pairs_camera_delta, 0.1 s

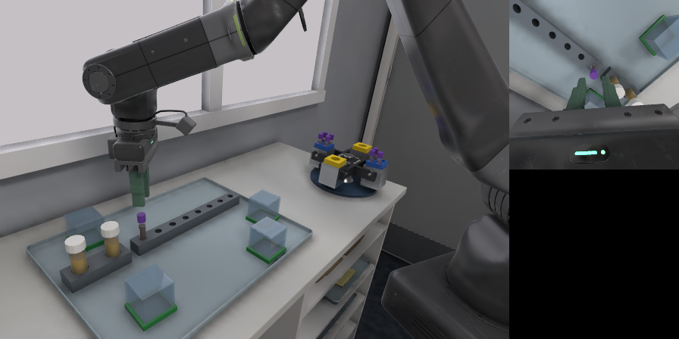R -211 48 609, -8 91 41, 6 42 -91, 25. Base. Camera 1264, 8 -90 -42

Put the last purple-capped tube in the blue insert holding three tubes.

position x=+0 y=+4 z=+1 rotation rx=+0.4 ry=+0.0 rz=+0.0 | base forward=+0 left=+0 turn_left=+0.0
